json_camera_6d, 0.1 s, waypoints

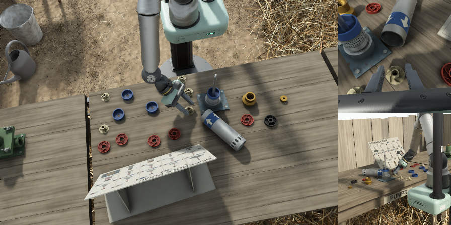R 83 -21 1227, 68 58 44, -45 81 -37, 41. Base. Camera 1124, -8 -45 -89
{"arm": {"position": [0.083, -0.021, 1.227], "rotation": [0.577, -0.057, -0.814, -0.446, 0.814, -0.373], "gripper": 0.041}, "base": [0.000, 0.000, 0.000]}

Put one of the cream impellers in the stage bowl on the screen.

{"arm": {"position": [0.084, -0.019, 1.234], "rotation": [0.575, -0.054, -0.816, -0.452, 0.811, -0.372], "gripper": 0.041}, "base": [0.000, 0.000, 0.000]}
